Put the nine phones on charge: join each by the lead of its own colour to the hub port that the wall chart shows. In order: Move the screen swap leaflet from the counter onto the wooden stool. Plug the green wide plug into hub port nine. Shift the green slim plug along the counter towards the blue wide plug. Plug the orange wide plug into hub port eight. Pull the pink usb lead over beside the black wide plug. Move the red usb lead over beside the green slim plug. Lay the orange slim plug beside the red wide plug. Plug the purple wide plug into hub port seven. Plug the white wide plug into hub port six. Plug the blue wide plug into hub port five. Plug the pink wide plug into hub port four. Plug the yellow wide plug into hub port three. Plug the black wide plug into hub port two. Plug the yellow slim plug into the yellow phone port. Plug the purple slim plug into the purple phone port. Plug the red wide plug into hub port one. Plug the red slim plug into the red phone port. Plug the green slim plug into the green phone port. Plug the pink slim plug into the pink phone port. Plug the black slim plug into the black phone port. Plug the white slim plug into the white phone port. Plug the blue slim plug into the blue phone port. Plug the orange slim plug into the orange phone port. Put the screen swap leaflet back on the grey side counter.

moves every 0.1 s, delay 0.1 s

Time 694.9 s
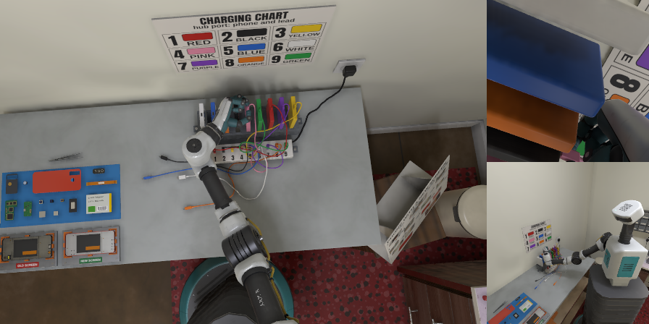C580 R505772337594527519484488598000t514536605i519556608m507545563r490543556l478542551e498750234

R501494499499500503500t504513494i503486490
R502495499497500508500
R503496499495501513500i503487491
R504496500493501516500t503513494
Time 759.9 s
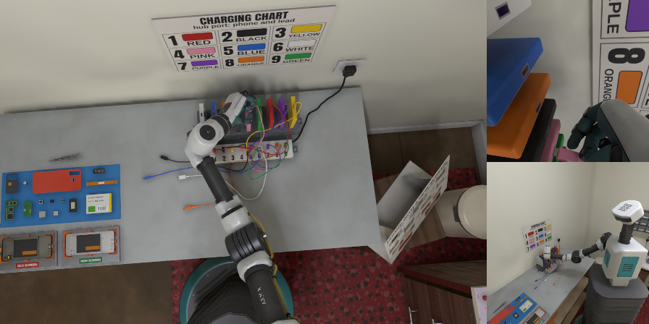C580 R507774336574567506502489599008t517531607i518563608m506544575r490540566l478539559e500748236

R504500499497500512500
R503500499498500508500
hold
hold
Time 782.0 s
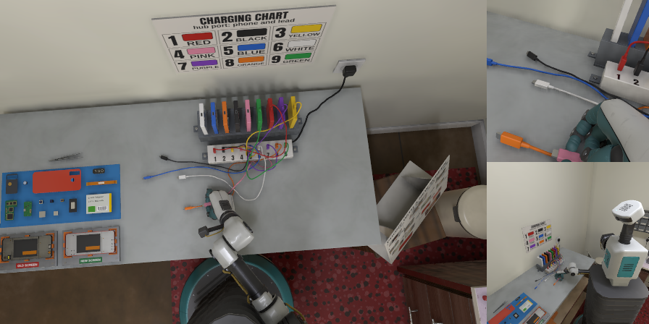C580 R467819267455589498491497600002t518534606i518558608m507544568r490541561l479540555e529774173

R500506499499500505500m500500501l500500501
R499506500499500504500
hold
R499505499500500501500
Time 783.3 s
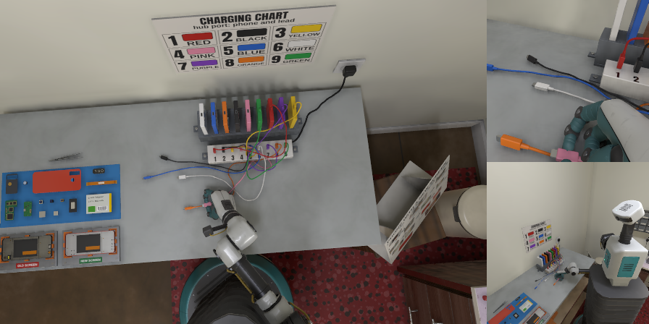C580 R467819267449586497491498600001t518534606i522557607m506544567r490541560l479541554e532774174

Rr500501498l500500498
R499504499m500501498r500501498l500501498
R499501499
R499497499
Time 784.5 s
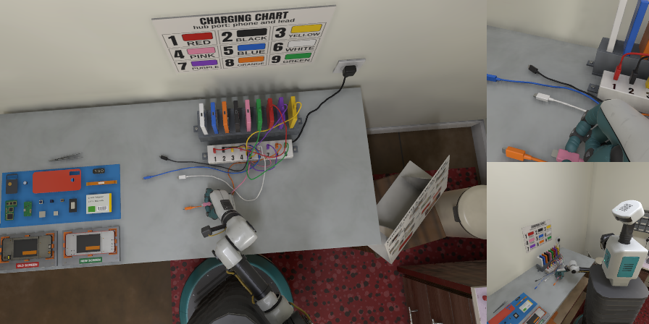C580 R466812267449586497491498600002t517535607i518557608m506546562r490543556l478542551e533774174

R498507497500504500500
R497512495500507500500
R497513496
R497510499
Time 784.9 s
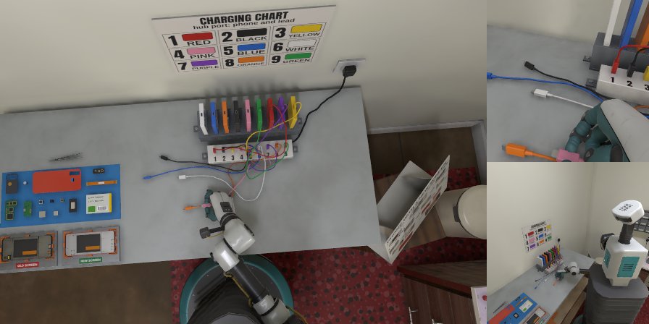C580 R466815266448586500497498600002t517535607i518557608m506546562r490543556l478542551e530774171

R498509502500499500500
R499508502500498500500
Rt501504498i501497498m500499503r500499502l500499501
R499503500t500501499i500501499m500499506r500499504l501499503
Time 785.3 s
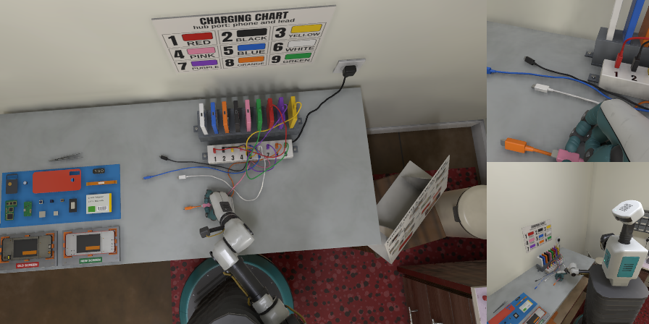C580 R465818267448586499496498600002t517535607i518557608m506546562r490543556l478542551e530774172

Rt500498500i499504500m500498509r500499506l501498507
Rm500501507r500499505l500499505
Rt500497500i499503500m500500503
Ri500501500m500500502r500500504l500500502
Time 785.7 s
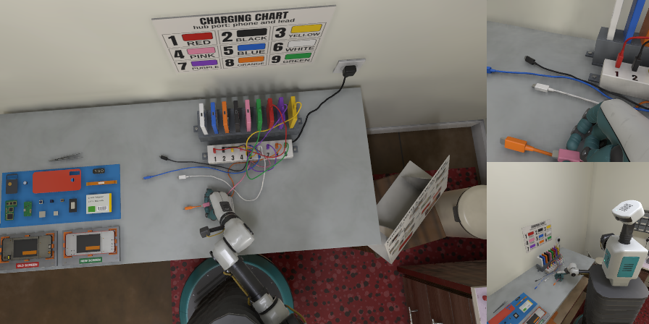C580 R465819267448586499496498600005t517533606i518562608m506544571r490541562l478539557e530774172

Rm500500502r499500504l501499502
R500502500i500499500m500500502r499500505l501500502
Rm500500502r500499504
Rl500500501
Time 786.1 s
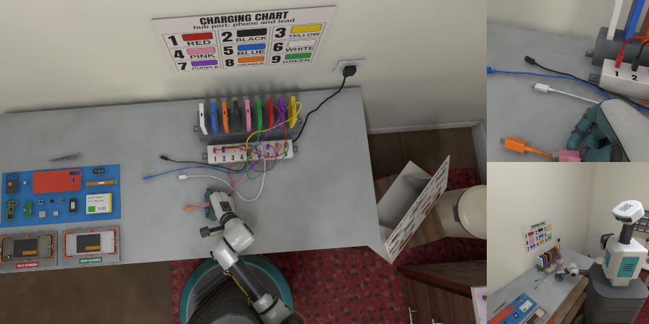C580 R465819267448586499496498600007t518532606i518562608m506544573r490540567l479539559e530774172

R499502499
hold
hold
Rt500500501
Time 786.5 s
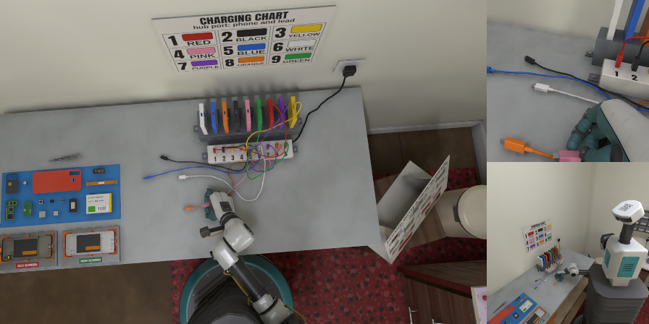C580 R465819267449586500496498600006t518532606i518562608m506544574r490539568l479539560e530774172

R500502500500496500500
R502502501501487499500r500500499
R503503501501481498500
R502503501501486499500t499500500
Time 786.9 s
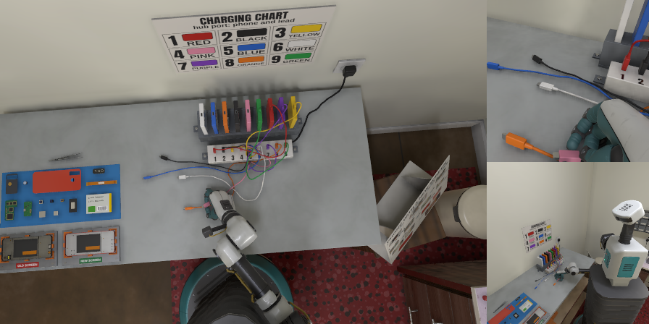C580 R466819267450586494484497599006t519532607i518562608m506544574r490539568l479539560e532774174

R500504500t499505500i501495500r500501499
hold
Rt498502500i500499500
Rt499504498i501496497m500500499r500500499l500500499
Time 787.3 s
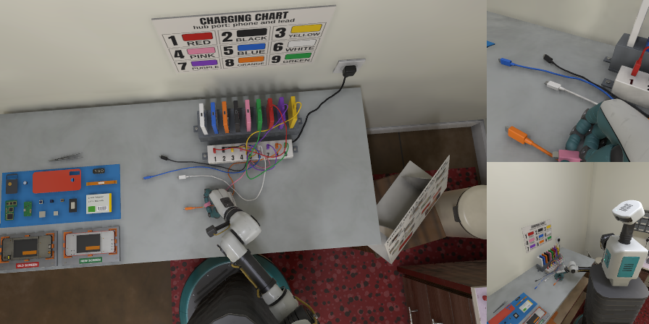C580 R466819267451586491476497597004t519533607i518560609m506544574r490540566l479539560e536773178

Rt499507496i501492495m500500497r500500497l501500497
Rt500510495i502490495
Rm500500497r500500497l501501497
Rm500500497r500500497l501500497
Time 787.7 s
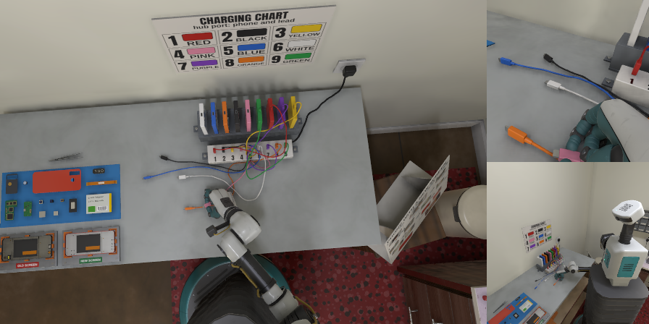C580 R466819267451586491476497597001t519535605i519558607m506544571r490540563l479539557e536774178

Rm500500497r500500497
Rm500500497r500500497l500500498
Rt499509496m500500497r500500497l500500498
hold
Rm500500497r500501497l500501498
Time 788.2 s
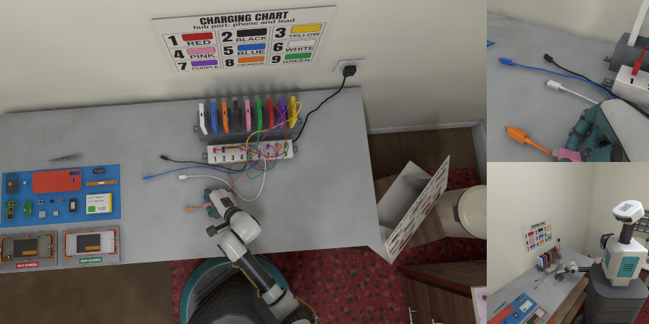C580 R466819267451586491476497597001t519535606i519558607m506544567r490540560l479539554e536773178

R499502500
R499498500
R499493500m500501498r499501499l500501499
R499487500t500508496r499501499
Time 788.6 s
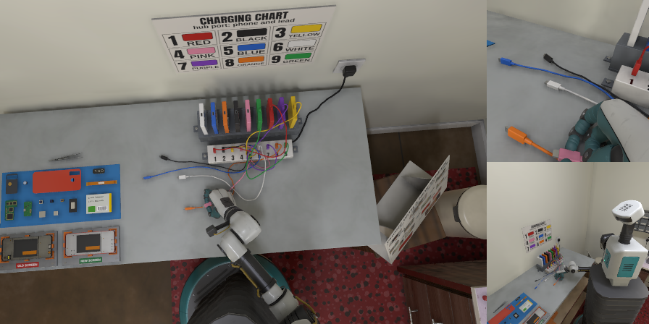C580 R466818267451587490476497597001t518535606i519558607m506544564r490541557l479541552e536773178

R500485499t500505498i500496499l500501499
R500490499t500504498r500501499
hold
hold
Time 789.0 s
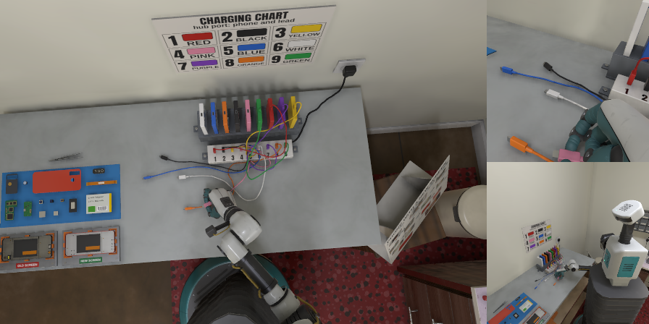C580 R467813267451587491476497597002t518534607i519558607m506545563r490542556l478542551e537773178

Rm500500501
hold
hold
R491501498500499500500
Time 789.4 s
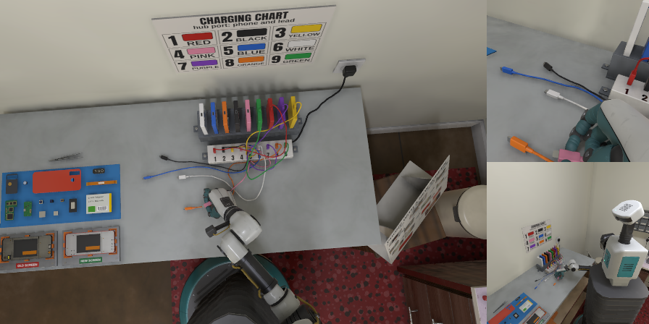C580 R467813267451587491476497597002t518534606i519558607m506545564r490542556l478542551e537773178

R480501496499498500500t500504498i500497499r500500501l500500501
R472500495499497501500m500500501
R469500494500497501500
R474502495500498501500m500499501r500500501l501499501
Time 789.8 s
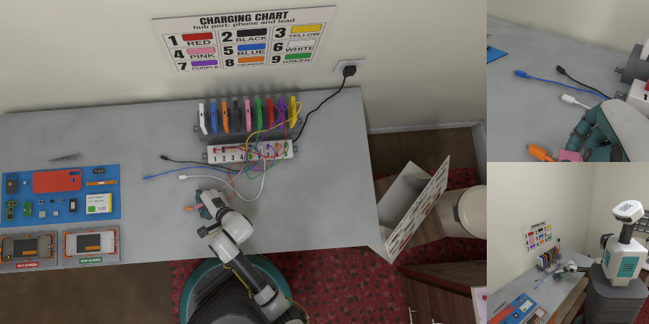C580 R458813265450586488473498596002t518534606i518558608m506545564r490542557l478542552e530774178

R483503496
R491502498
R496502499m500500501
hold
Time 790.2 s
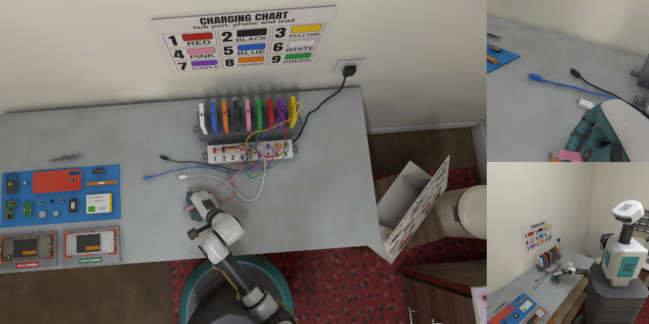C580 R452814264450586488472497596002t518534606i518558608m506544565r490542558l479541553e522775176

hold
R498501499500495500500
R497501499500490500500
R496502499501487500500
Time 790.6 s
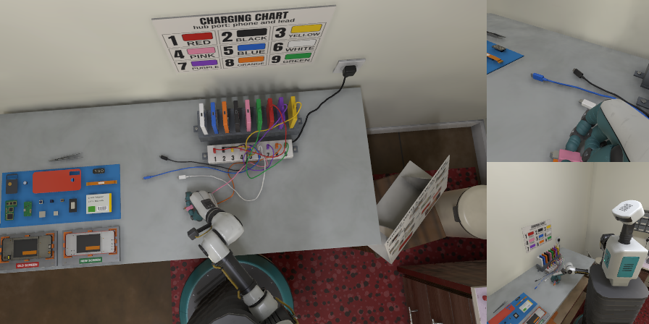C580 R451814264451586484466497594002t518534606i518558608m506544566r490542558l479541553e523775179

R495502499501487500500
R496503499500490500500
R498504499500494500500
R499505500
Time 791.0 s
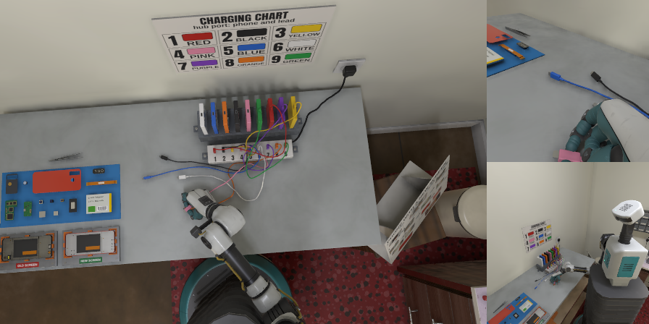C580 R450815263453586478453497588002t518534606i518558608m506544566r490542558l479541553e524775183

R499505500
R499504499
hold
hold
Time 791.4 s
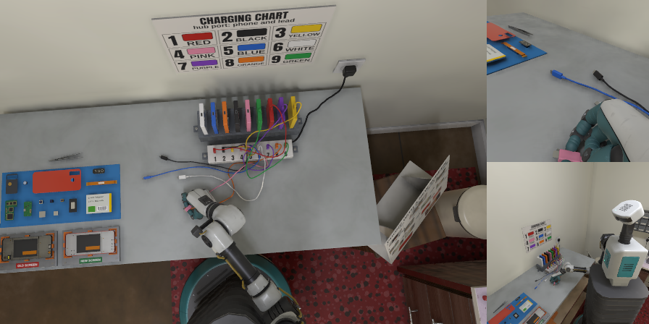C580 R450816264453586478452496588002t518534606i518558608m506544566r490542558l479541553e525775184

hold
R499502500499500500500
Rt500503499m500500501r500500501l500500501
R500502500i501498499l500500502
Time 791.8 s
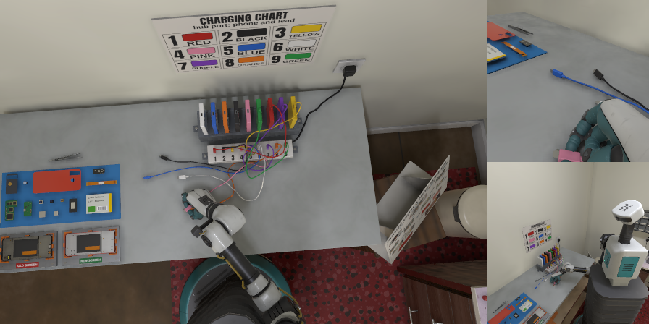C580 R450816264453586477452497588002t518534606i518558608m506544566r490542558l479541553e525775184

R500503500500500499500m500500502r500499502
Ri500498499
hold
R500503499
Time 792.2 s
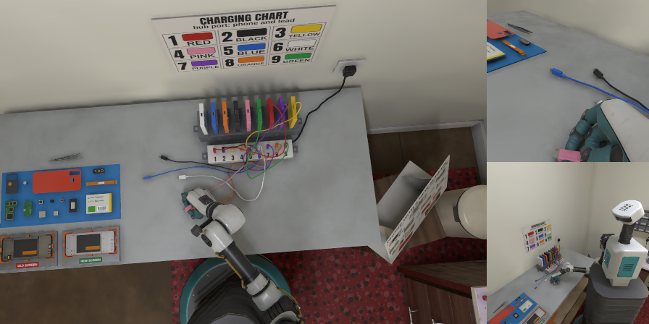C580 R450817264454586477452498588002t518534607i518559607m506544568r490541560l478541554e524775184

hold
Rm500500501r500500501
Rt499502499l501499501
hold
Rm500500501
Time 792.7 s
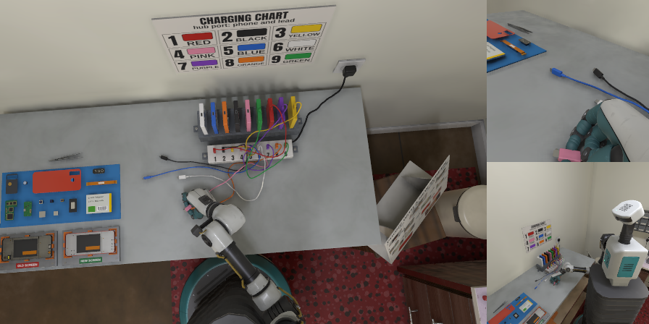C580 R450817264454586477452497588002t518534606i518559607m506544568r490541561l479540555e525775184

Rt500503499r500500501l500500501
Rt500505498i501495498m500500499r500500499l500501500
R500502499t500507497i501494497m500500497r500501498l500501498
R500497499r500500497
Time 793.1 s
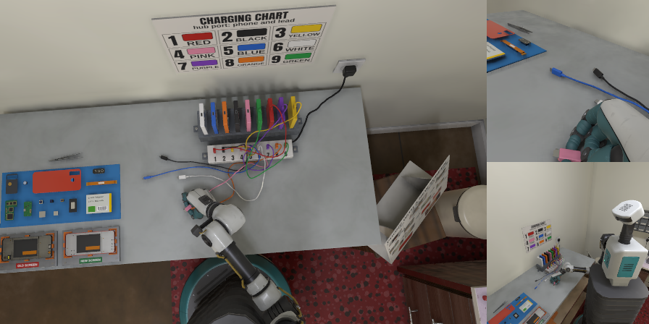C580 R450817264454586477452497588002t518535606i518558607m507544568r490541561l479540555e525775184

R500493500m500500497r500501497l500501498
R503493506501502498500t500505497i501495498m500500497l500501498
R508496511503503495500t500503498i500497499m500501498r499501498
R511499514504504493500t500503499m500501500r499500500
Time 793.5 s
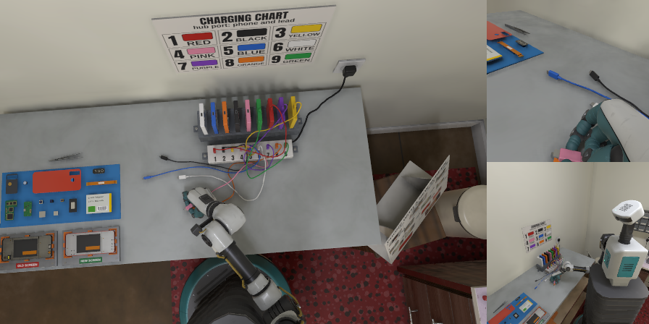C580 R452815265456587479453498588001t518535606i518558607m507544564r490542558l478542552e525775185

R511501515504504493500t500503499m500500502l501499501
R506505513503503495500r500500502
R501509509
R499511505
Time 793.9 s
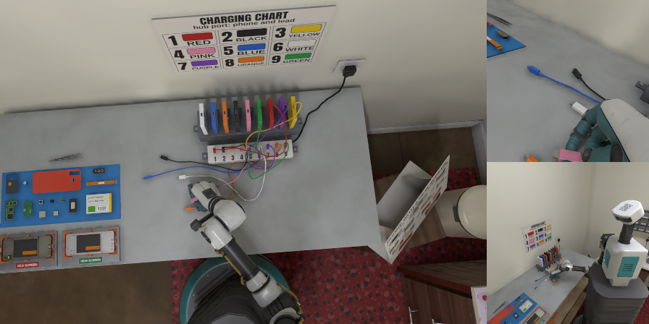C580 R456816271462591485457497590002t518534607i518558607m507544566r490542558l479541553e525775187

R499510502m500500501l500500501
R499507500t500502499i500499500m500500502r500500502
Rt500499499i500502500m500501504r500498503l500500503
Rt500497500i499504500m500501504r500499503l501498505
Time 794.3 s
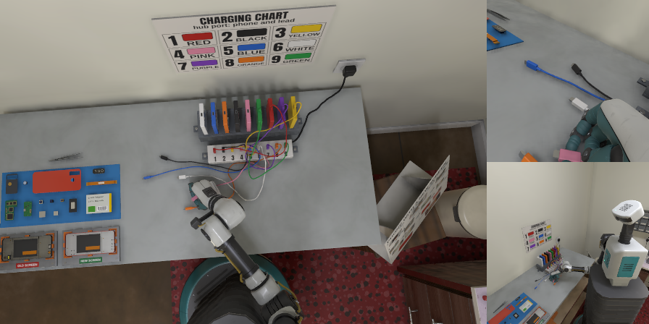C580 R456819272462591485457497590002t518534606i518559608m507544567r490542560l478541554e524774188

R500500499500500501500i500504500m500501504
R500496500498500503500t500497500r500500502
R500493500497499506500t500498500i500501500m500500502r500500502l500500502
R499495499498499505500t500499500m500498503r500500502l500500501
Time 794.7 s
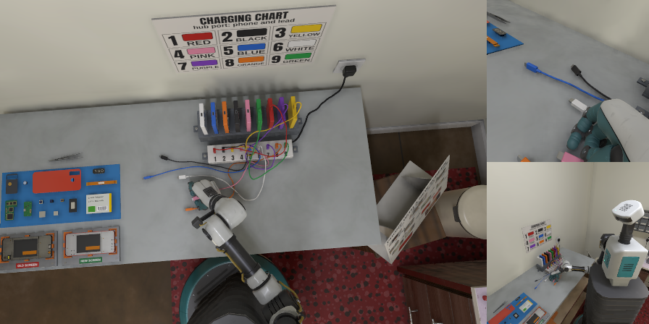C580 R456817272459590483457498590008t518531606i518563608m507545572r490541563l479539559e525774188

R500499499r500500502
Rt500501500m500499501
hold
hold
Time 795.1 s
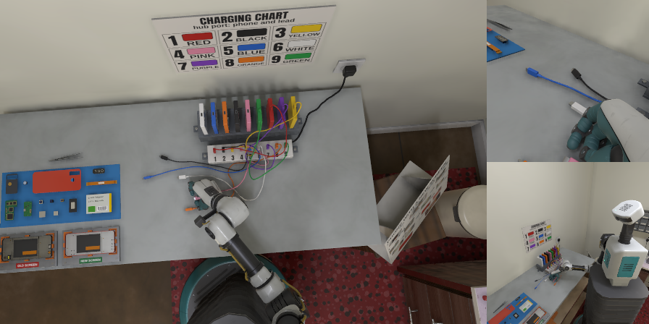C580 R456816272456588482457497590008t518531606i518563608m507543574r490541565l479539560e527774189

hold
R501497500500501499500t500499500m500500501
R504493500501502499500
R507494500502505497500
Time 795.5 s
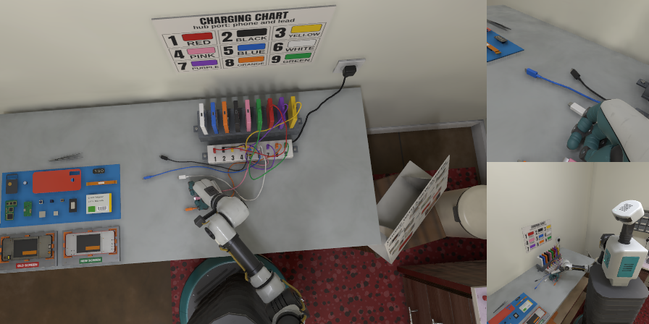C580 R456815272457588482458497590007t518531606i518563608m507543574r490541565l479539560e527774189

R510497500502507494500
R509499501502508494500
R508500501503507494500
R505501500
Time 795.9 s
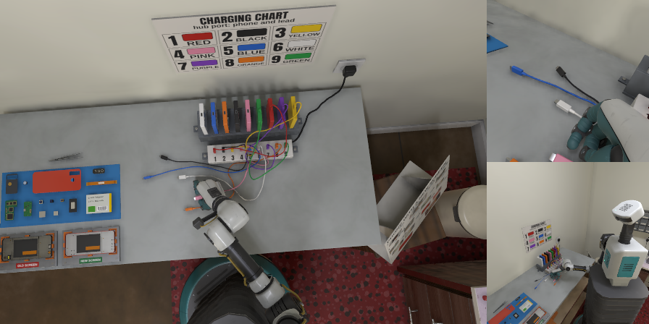C580 R460814273462592489466497594008t518530606i518563608m507543575r490541565l479539560e527774186

hold
hold
hold
R500500500500501500500
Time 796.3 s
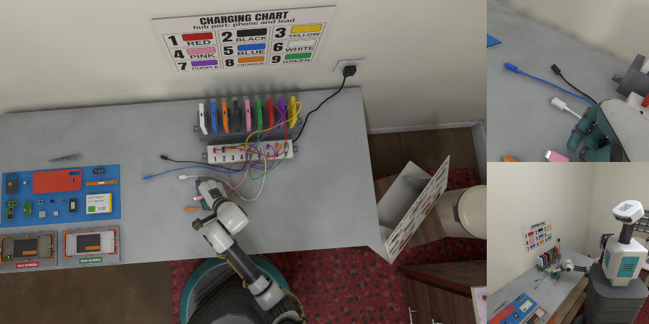C580 R461814273463593491468497595008t518530606i518563608m507543575r490541566l479539560e526775185

R503500500 B501502501
R507501500 B503504503
R511501501 B505506505
R514501501500501500500 B506507506
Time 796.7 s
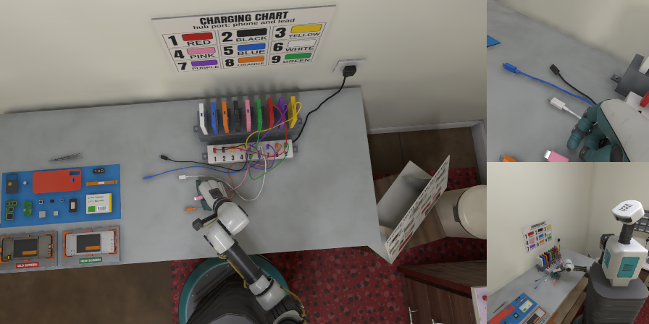C580 R461814273463593491468497595008t518530606i518563608m507543575r490541565l479539560e527774185

R518501501500502500500 B507509507
R520501501500502500500 B507511508
R521501501500502500500 B508512508
R522501501500502500500 B509512509
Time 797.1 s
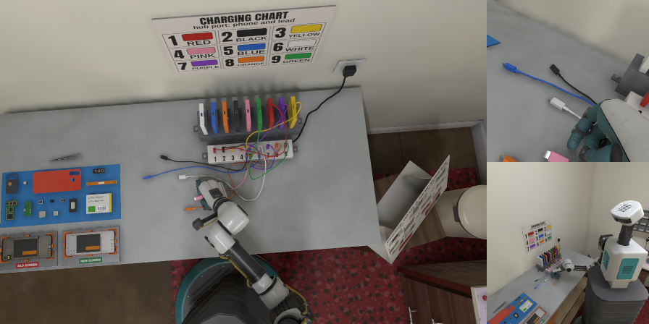C580 R462814273463593491469497595008t518530606i518563608m507543575r490541566l479539560e530773186

R524501502500502500500 B509512510
R524501502 B509512510
R524501501500502499500 B509512509
R522501501 B508511508
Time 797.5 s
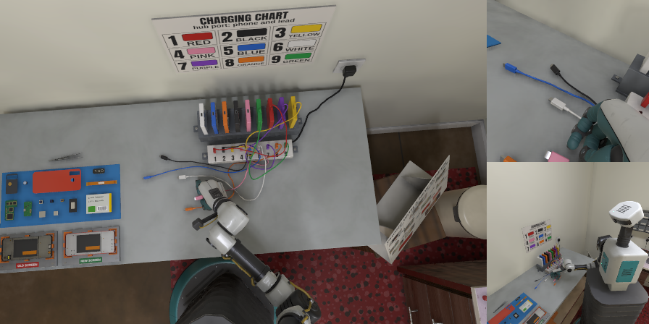C580 R462814273463593491468497595008t518530606i518563608m507543575r490541566l479539560e535768190

R520501502500502500500 B507510508
R518501501 B506509507
R515501501500501500500 B506508506
R510501500500501500500 B505506504
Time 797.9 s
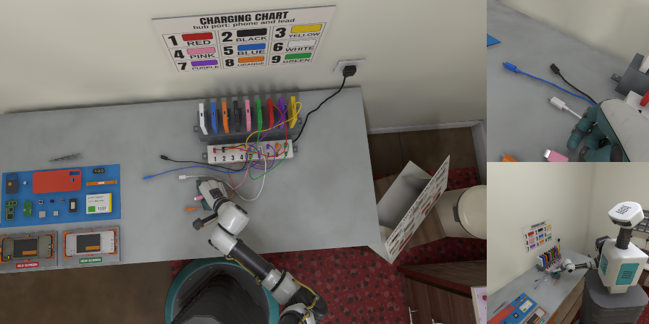C580 R462814273463593491468497595008t518530606i518563608m507543575r490541566l479539560e538764192

R507501500 B503504503
R504501500
hold
hold
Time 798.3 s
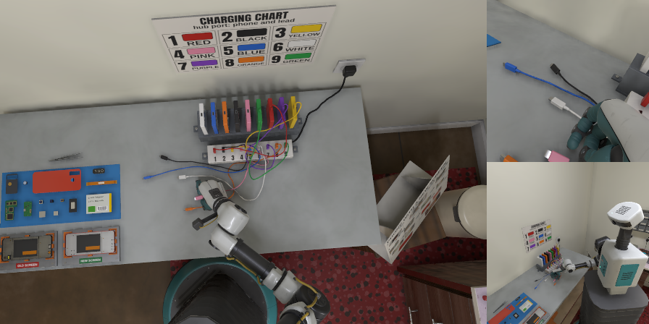C580 R462814273463593491468497595008t518530606i518563608m507543575r490541566l479539560e539762193

hold
hold
R498503499503504498500t500501500
R497505499507508497500
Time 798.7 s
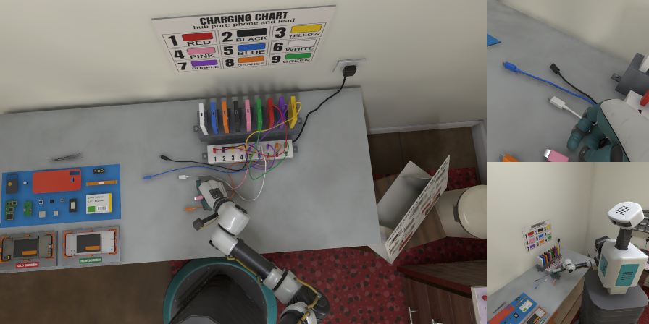C580 R462814273464593491469497595008t518530606i518563608m507543575r490541566l479539560e539762193

R496506498508510497500
R496505499508510496500
R497506499506507497500
R498506499503504498500
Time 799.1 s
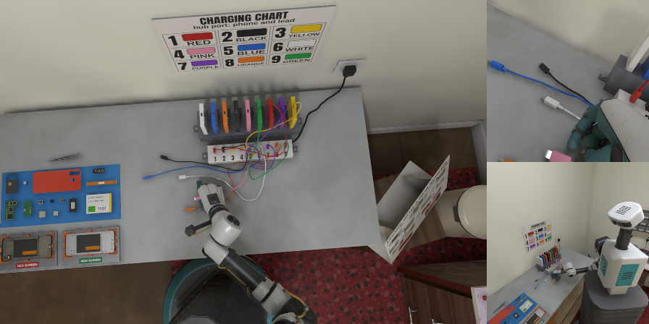C580 R461816273468595506482488598007t518531606i518563608m507543575r490541566l479539560e531768184

R499507500
R499507500
hold
hold
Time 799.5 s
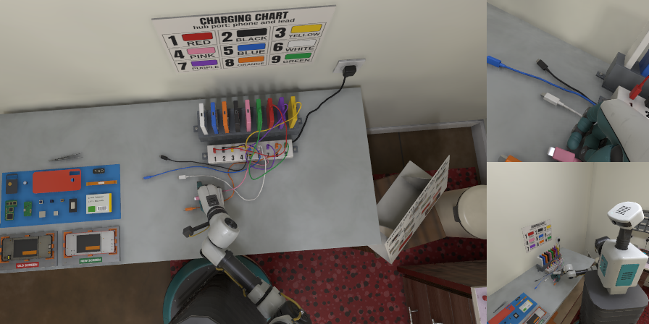C580 R461818273469595508483486598007t518531606i518563608m507543575r490541566l479539560e528769182

hold
hold
hold
R499503500495499507500i500499500
R500504500491497513500
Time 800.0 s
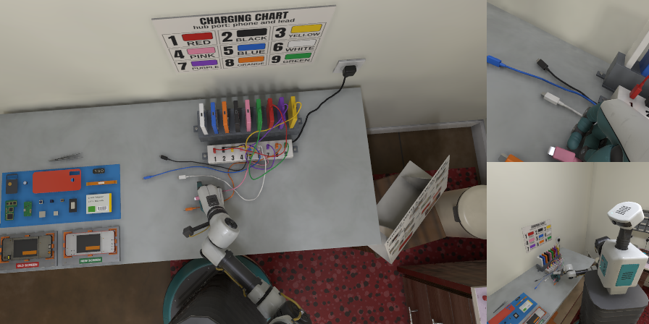C580 R461818273468595507483487598007t517532606i518563608m507543575r490541566l479539560e529768183

R500504500493498510500t500502499i500497499m500500499l500500499
R499504500497499504500t501505499i501495498m500500497r500500497l501500497
Rt500508497i501492496
Rt500509497i501493497m500500497r500500497l501501497
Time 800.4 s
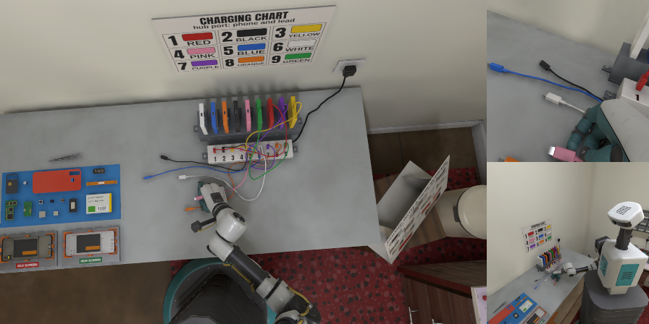C580 R461819273457590499482493598004t518533605i518560607m507543573r490541565l479539559e533766186

R499503501501500500500i501494497m500500497r500500497l501500497
Rt500508498m500500497l501500498
R499502500i501493497m500500497r500500497l500500498
Rm500500497r500500497l500500498
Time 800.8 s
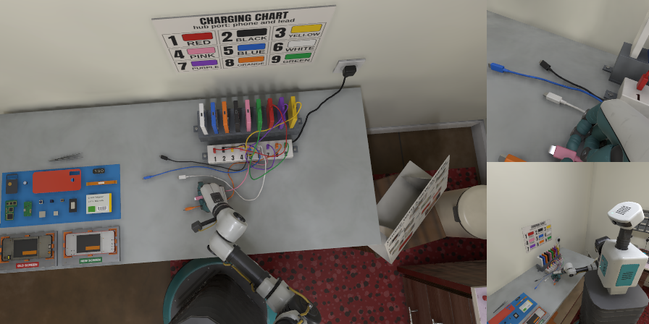C580 R460819273457590499482493598000t519536604i518559606m507544569r490540561l479539555e534766186

Rt500508497m500500497l500500498
hold
Rm500500497r500501498l500501499
hold
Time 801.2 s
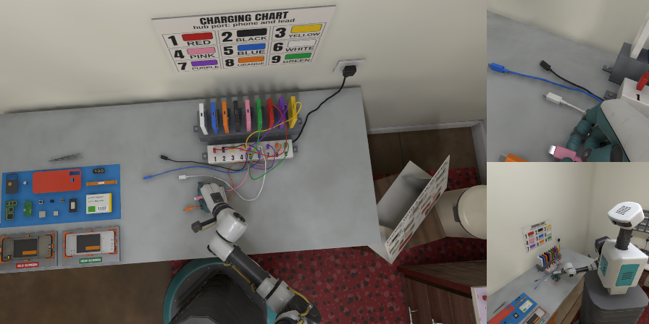C580 R460819273457590499482493598000t519536605i518559607m507544566r490540558l479539553e534766186

hold
R499499500i502492497m500501499r499501499l500501499
R499494500
R499489500m500501499r499501499l500501499
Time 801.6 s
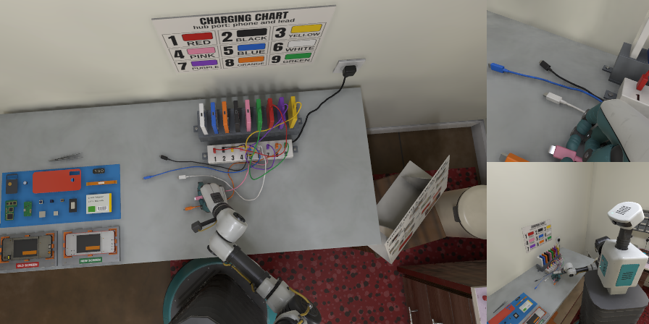C580 R461819273457590499482493598000t519536605i518559607m507544564r490541557l479540552e534766186

R499485500t500505498i500495498r500502499l500501499
R498488500t500503498i499497499
Rr500501500
Rm500500501l501500501
